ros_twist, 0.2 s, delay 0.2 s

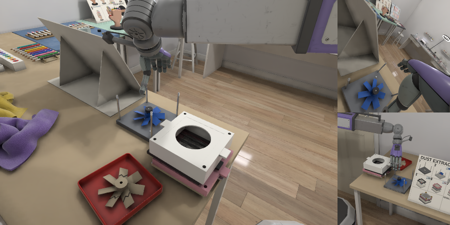R 724 51 923, 0 0 -100, 32 -95 0, 93, tips 15 -31 109, 21 122 107, 4 122 112, -12 121 109, -28 113 89. Base. Camera 391 517 1216, 40 -71 -58, -85 -52 5

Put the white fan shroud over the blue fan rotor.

twist: {linear: {x: -0.257, y: 0.033, z: -0.001}, angular: {x: -0.07, y: -0.09, z: -0.48}}
gripper: {position: 0.093}
thumb: {thumb_x: 0.000, thumb_y: 0.020, thumb_z: 0.012}
index: {index_x: 0.000, index_y: -0.034, index_z: 0.017}
middle: {middle_x: 0.000, middle_y: -0.035, middle_z: 0.018}
ring: {ring_x: 0.000, ring_y: -0.034, ring_z: 0.013}
little: {little_x: 0.002, little_y: -0.026, little_z: 0.015}
cmd_vel: {linear: {x: 0.000, y: 0.000}, angular: {z: 0.00}}
